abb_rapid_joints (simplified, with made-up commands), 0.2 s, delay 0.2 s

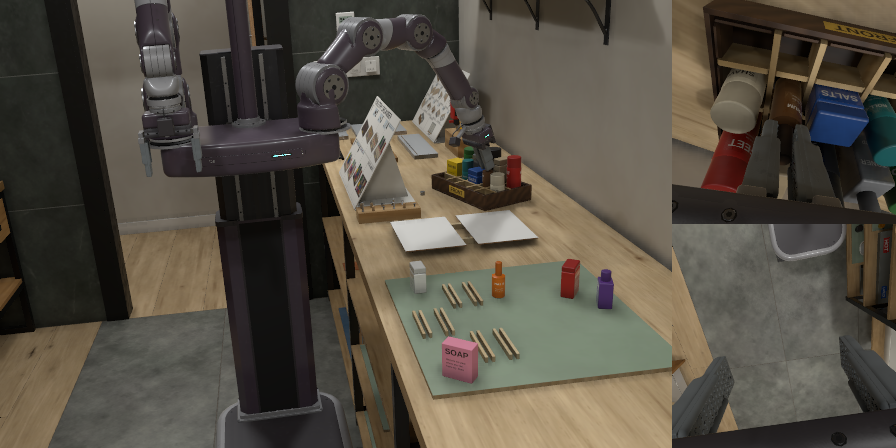R joints -5 -14 31 121 0 41 5, 305 -165 317, 0 0 -100, 0 100 0, 94. L joints 116 50 30 65 9 15 -15, -169 689 113, -12 34 -93, -95 -32 0, 14. Torso joints 863. Base. Camera 1823 11 705, -93 10 -34, 13 99 -7
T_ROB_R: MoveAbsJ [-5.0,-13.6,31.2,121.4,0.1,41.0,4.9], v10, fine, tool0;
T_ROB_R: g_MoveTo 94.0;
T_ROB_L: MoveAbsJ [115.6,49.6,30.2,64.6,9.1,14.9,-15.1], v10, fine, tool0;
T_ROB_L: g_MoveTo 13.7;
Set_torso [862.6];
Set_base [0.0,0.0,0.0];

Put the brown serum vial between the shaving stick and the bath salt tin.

T_ROB_L: MoveAbsJ [115.5,52.3,30.6,63.0,10.1,13.3,-16.0], v60, fine, tool0;
T_ROB_L: g_MoveTo 8.9;
Set_base [-0.1,0.0,0.0];
